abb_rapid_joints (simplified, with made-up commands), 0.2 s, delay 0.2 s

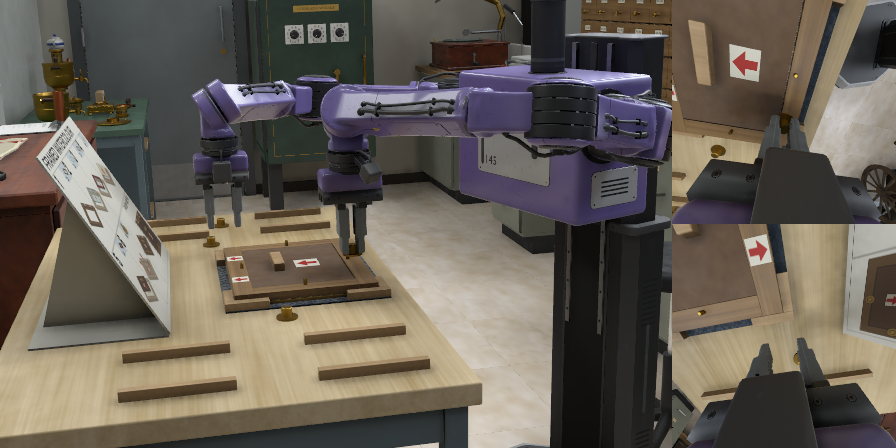R joints 95 39 90 75 -49 -115 3, 602 -238 62, 1 0 -100, 95 -32 1, 37. L joints 105 26 81 93 70 105 104, 502 55 66, 0 1 -100, -95 32 0, 14. Torso joints 628. Camera 1196 1277 463, -46 -85 -25, -87 49 -4
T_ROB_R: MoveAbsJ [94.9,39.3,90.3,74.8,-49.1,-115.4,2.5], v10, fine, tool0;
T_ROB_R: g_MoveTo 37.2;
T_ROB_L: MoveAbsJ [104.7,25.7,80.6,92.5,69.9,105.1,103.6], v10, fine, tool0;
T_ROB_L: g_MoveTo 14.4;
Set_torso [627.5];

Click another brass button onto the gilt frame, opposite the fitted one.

T_ROB_R: MoveAbsJ [91.6,44.9,91.9,73.0,-52.3,-114.2,-5.6], v150, fine, tool0;
T_ROB_L: MoveAbsJ [102.4,18.1,82.4,91.7,69.3,103.6,111.5], v200, fine, tool0;
T_ROB_L: g_MoveTo 0.1;
Set_torso [629.4];
